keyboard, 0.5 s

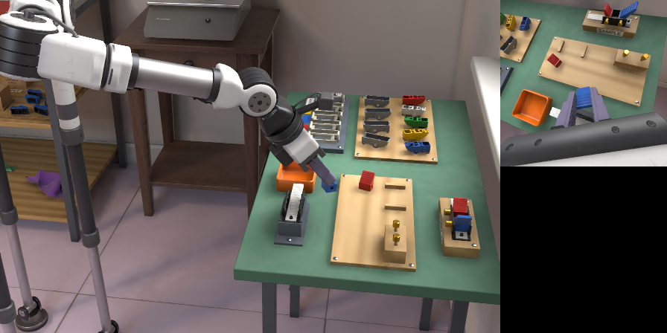R 122 653 1114, 55 81 19, 33 0 -94, 24. Base. Camera 760, -1 50 87, 100 2 0

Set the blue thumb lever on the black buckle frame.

> a20 r1 s7 q21 x24
